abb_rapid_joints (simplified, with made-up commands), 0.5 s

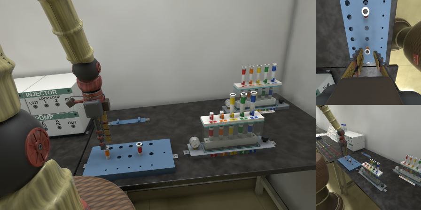R joints 21 2 42 110 0 26 86, 420 -145 914, 0 0 -100, -96 28 0, 35. Torso joints 257. Base. Camera -278 -142 1352, 86 -28 -43, -35 -93 -9
MoveAbsJ [20.5,1.5,42.3,109.9,0.3,25.9,85.6], v10, fine, tool0;
g_MoveTo 34.9;
Set_torso [257.3];
Set_base [0.0,0.0,0.0];

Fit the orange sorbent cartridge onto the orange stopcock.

MoveAbsJ [20.6,5.0,44.4,108.0,0.1,21.8,86.3], v80, fine, tool0;
Set_base [-0.1,-0.2,0.0];
